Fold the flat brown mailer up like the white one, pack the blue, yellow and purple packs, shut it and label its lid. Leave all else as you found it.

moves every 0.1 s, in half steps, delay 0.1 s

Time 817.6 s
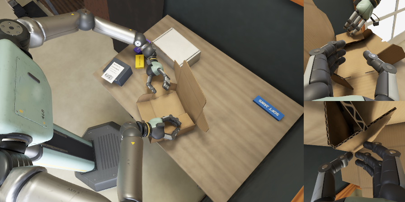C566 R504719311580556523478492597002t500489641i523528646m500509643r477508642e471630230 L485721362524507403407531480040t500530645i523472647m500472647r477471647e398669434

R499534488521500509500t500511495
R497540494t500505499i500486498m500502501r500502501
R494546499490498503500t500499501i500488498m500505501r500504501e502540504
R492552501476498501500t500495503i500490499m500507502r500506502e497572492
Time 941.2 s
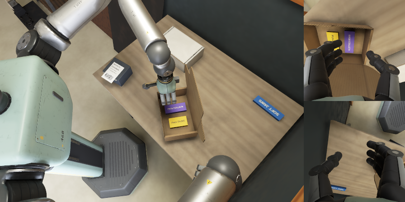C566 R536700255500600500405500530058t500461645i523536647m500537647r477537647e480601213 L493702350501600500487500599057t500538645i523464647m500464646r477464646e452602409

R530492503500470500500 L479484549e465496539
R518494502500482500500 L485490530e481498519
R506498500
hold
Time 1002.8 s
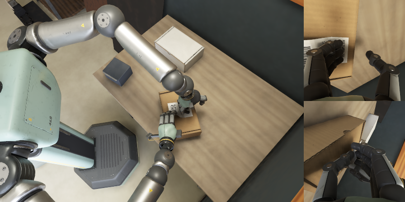C566 R498714323513543589471416545000t500491645i523503644m500508648r477504645e449650201 L524717335524597504595475518053t500537645i523465647m500466647r477466647e451617373

Rt500492500i500508501m500507499r500508501 L496518502m500494501
Rt500490500i500510502m500507499r500509501 Lm500494501
Rt500490499i500509502m500505499
Rt500492500 Li500495501m500493501r500494501
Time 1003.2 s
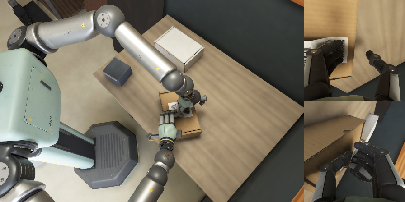C566 R498714323513543589471416545014t500483645i523511646m500515647r477513646e449650201 L525717335525597504595475518053t500537645i523465647m500466647r477466646e451617373

Rt500495500
Rt500497500 Lr500493502
R496500498i500501500r500501500 L496518502
R494500498t500500499 Li500495501m500492501
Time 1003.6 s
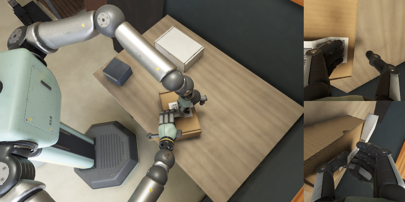C566 R498714324513543589471416545019t500479645i523514646m500515647r477514646e449650201 L525717335525597504595475518054t500537645i523465647m500465647r477465647e451617373

R492498498t500501499 Li500495501
R492498498t500502499 Li500495501r500493501
R494498500t500502500
R494500500t500503500 Lr500493501
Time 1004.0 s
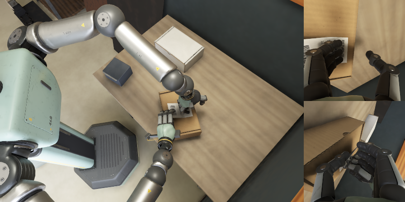C566 R497714323513543589471416545018t500480644i523514646m500515647r477515646e448650201 L525717335525597504595475518054t500537645i523464647m500465647r477465647e451617374

R492498500t500504500 Lr500493501
R492498500
R492498500t500505499
R492498498t500506499
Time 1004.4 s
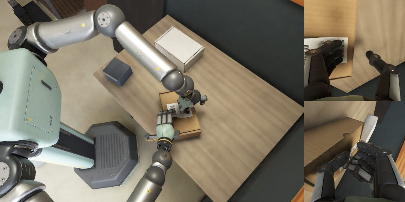C566 R496714323513543589471416545018t500480646i523514646m500515647r477515646e448650200 L525717335525597504595475518055t500537645i523464647m500464647r477464646e451617373

R490498500
R488498500t500507498
Rt500507498
R488496500
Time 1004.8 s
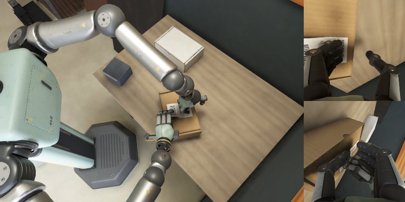C566 R496714323513543589471416545017t500481646i523514646m500515647r477515646e447650199 L525717335524597504595475518055t500537645i523464647m500464647r477464646e451617373

R488496500t500508497 Li500496501
R486498500e502492500
R486498498
R486496498t500509496 Li500497501
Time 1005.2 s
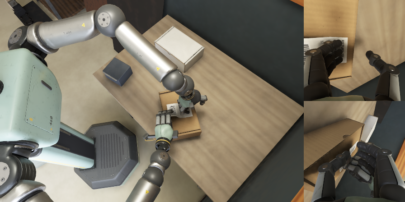C566 R495713323513543589471416545017t500481646i523514646m500515647r477515646e447649199 L525717335524597504595475518055t500537645i523464647m500464647r477464646e451617374

R486496498
R486498500t500509496
Lm500494501
Rt500499500
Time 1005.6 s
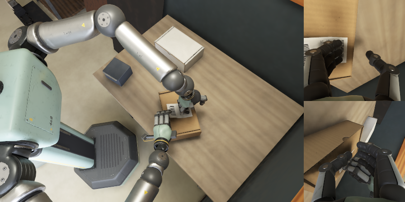C566 R493713322513543589471416545010t500488643i523514646m500515647r477515646e447649198 L525717335525597504595475518055t500537645i523464647m500464647r477464646e451617374

Rt500496502 Lm500494501
Rt500495502 Li500497501
hold
Li500498501m500495501r500494502
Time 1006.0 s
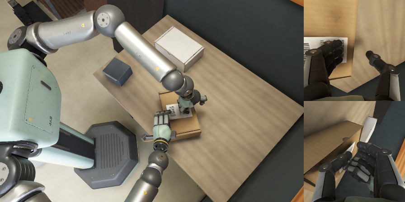C566 R493713322513543589471416545014t500484644i523514646m500515647r477515646e447649199 L525717335525597504595475518055t500537645i523464647m500464647r477464647e451617373

R500500502
hold
R500502502
hold
R500500502
Lr500494501
R492498496
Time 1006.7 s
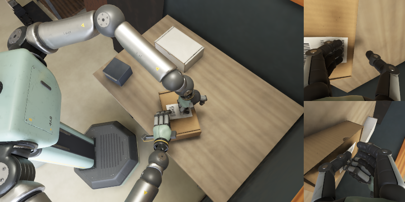C566 R493713322513543589471416545014t500484645i523514646m500515647r477515646e447649199 L524717335525597504595475518055t500537645i523464647m500464647r477464647e451617374

R476496484
R472488462
R482478440
R493470422 Lm500495501
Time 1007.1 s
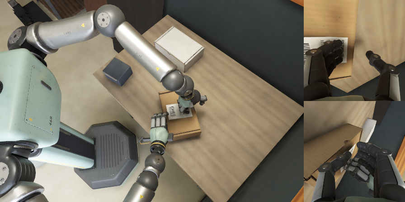C566 R489711316513543589471416545014t500484645i523514646m500515647r477515646e440647191 L524717335524597504595475518055t500537645i523464647m500464647r477464647e451617373

R501464412
R505462408
R505462408e440474458
R505464412e448474466
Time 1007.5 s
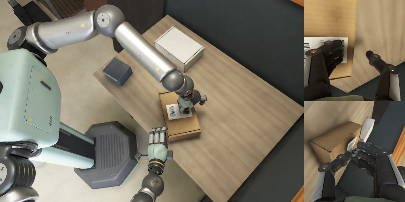C566 R489704296513543589471416545014t500484645i523514646m500515647r477515646e426642181 L524717335525597504595475518055t500537645i523464647m500464647r477464647e451617374

R505466418 Li500498500
R504472432
R504478450
R504488472 Lm500495501
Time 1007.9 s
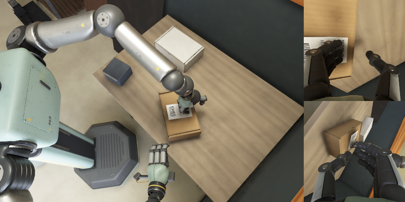C566 R490697279513543589471416545014t500484645i523514646m500515647r477515646e416639175 L524717335525597504595475518055t500537645i523464646m500464646r477465646e451617374

R502496492
R500498500
hold
hold
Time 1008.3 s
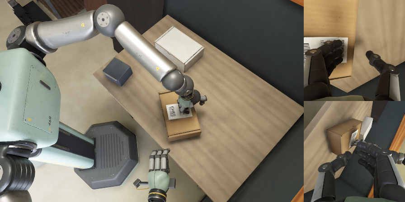C566 R490696277513543589471416545014t500484645i523514646m500515647r477515646e416638175 L524717335524597504595475518055t500537645i523464646m500464646r477465646e451617374

R500500502 L494502500
L486488496
L466482494i500500501
L450484492i500501500m500501500r500499500
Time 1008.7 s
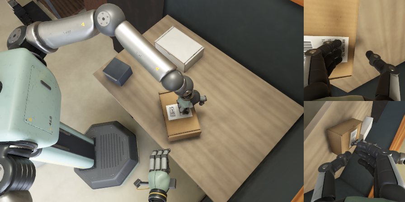C566 R491696277513543589471416545014t500484645i523514646m500515647r477515646e416638175 L523716334525597505595475518059t500537645i523463647m500461647r477460648e451614376

L456502494i500502500m500504499r500504499
L472518498r500505499
L488524500
L498518502
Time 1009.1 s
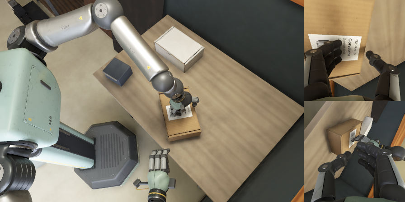C566 R490696277513543589471416545014t500484645i523514646m500515647r477515646e416638175 L515717333526597505595474518055t500537645i523464647m500464647r477463646e450613378

L500516502
L500516502
Lr500500501
Li500498500m500499501
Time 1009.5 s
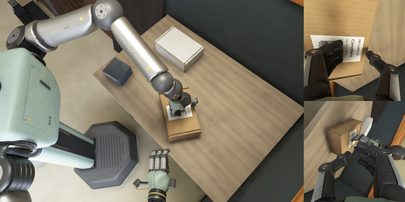C566 R490696277513543589471416545014t500484645i523514646m500515647r477515646e416638175 L515717332525597504595475518054t500537645i523466646m500466646r477465646e450614378

Li500497501
L500512502r500499502
L498498502m500498502
L490484502i500496501
L470480498m500498501r500498501
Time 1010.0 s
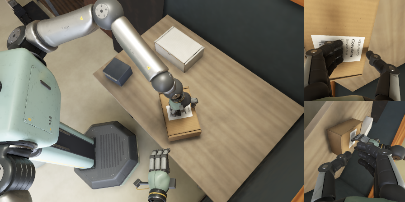C566 R491696277513543589471416545014t500484645i523514646m500515647r477515646e416639175 L514717332524597505595475518055t500537645i523464647m500464647r477465647e450613379

L450482494i500500499m500500499
L454502494r500500499
L472518498i500501500
L488524500i500501500
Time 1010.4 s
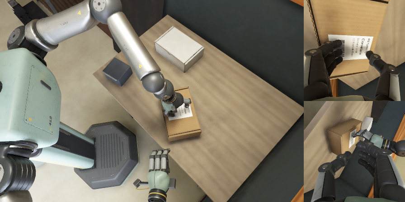C566 R490696277513543589471416545014t500484645i523514646m500515647r477515646e415638175 L506717331526597505595474518055t500537645i523464646m500464647r477464647e449611382

L498518500
L498514500
L500514502
Lm500499501
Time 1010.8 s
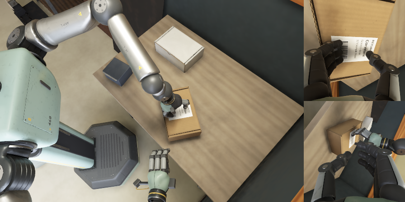C566 R490696277513543589471416545014t500484645i523514646m500515647r477515646e416638175 L505718331525597505595475518053t500537645i523465646m500466646r477466646e450612382

Li500499501
Lm500498501r500497501
hold
Lr500497502
hold
L500514502m500497502r500496502
hold
Rt500497500i500503500m500502500r500502500 L500510502t500502500i500497502m500496502r500494502
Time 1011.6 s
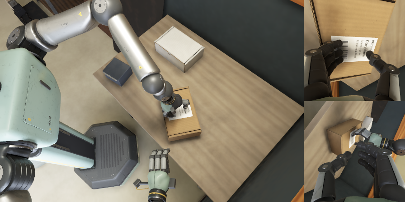C566 R490696277513543589471416545014t500484645i523514646m500515647r477515646e416638175 L505718331524597504595475518054t500537645i523465646m500466646r477466646e450612382

Rt500494500i500506500m500505500r500506500 L500486502t500505500i500493501m500491501r500490501
Rt500490500i500509500m500508500r500509500 L496456504t500508500i500488501m500487501r500485501e488468500
Rt500489500i500511500m500511500r500511500 L486424514500496498500t500509500i500491499m500490499r500489499
Rt500488500i500512500m500512500r500512500 L468408528496490502500i500495499m500496499r500496499
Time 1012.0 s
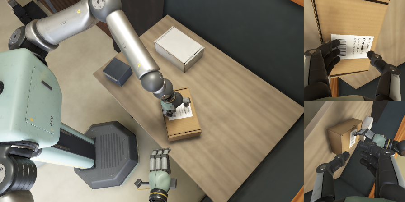C566 R491696276513543589471416545028t500476645i523522646m500522647r477522646e415639175 L505709332525597505595475519070t500543645i523456648m500455648r477454648e447606384

Rt500487500i500512500m500512500r500512500 L450412548494484504500i500499499r500501499
Rt500487500i500512500m500512500r500512500 L438424566492478506500
Rt500487500i500512500m500512500r500512500 L433430575490476508500
Rt500487500i500513500m500512500r500512500 L433434572492476510500e449466580
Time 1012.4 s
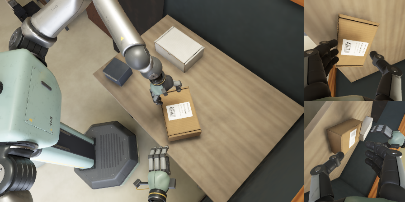C566 R490696277513543589471416545056t500463645i523536646m500536647r477536646e415639175 L493692345520598502592480534074t500546645i523455647m500454647r477454647e438596402

Rm500509500r500509500 L436440566492478510500e448470568
L442446556492480508500
Ri500502500 L456458544494484508500
L470472532496488506500e470484524
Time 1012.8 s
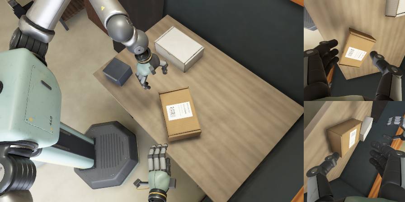C566 R490696277513543589471416545073t500454645i523545646m500544647r477544646e415639175 L481680357515599499587487548074t500547645i523455647m500455647r477454647e426591416

L484486518e482486506
hold
hold
L498500502
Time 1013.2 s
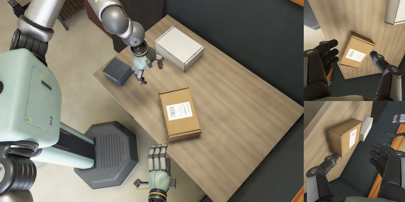C566 R490696277513543589471416545073t500454645i523545646m500545647r477545646e415639175 L479678359513599499586489551074t500547645i523455647m500455647r477454647e424589417

hold
hold
R496498502
hold
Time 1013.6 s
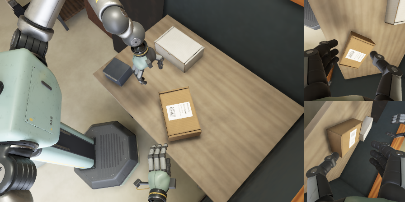C566 R490696277513543589471416545073t500454645i523545646m500545647r477545646e415639175 L479678360513599499586489551074t500547645i523455647m500455647r477454647e424589417

R496498502
hold
hold
hold
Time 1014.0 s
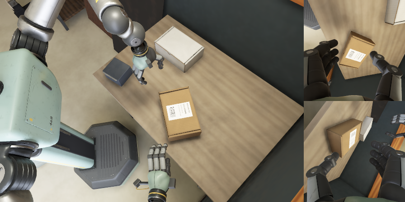C566 R490696277513543589471416545073t500454645i523545646m500545647r477545646e415639175 L479678359513599499586489551074t500547645i523455647m500455647r477454647e424589417

hold
hold
hold
hold
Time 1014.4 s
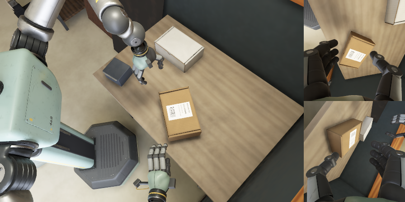C566 R490696277513543589471416545073t500454645i523545646m500545647r477545646e415639175 L479678359513599499586489551074t500547645i523455647m500455647r477454647e424589417

done
